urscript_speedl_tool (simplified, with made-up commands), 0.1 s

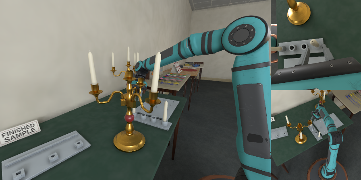R 4 286 774, -20 87 -46, -92 0 39, 42. Base. Camera 411, 0 28 96, 100 -1 0

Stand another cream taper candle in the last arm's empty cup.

speedl(in_tool([0.005, 0.001, 0.099, 0.00, 0.00, 0.00]), a=5)
rq_move(157)
set_base([0.000, 0.000, 0.00])
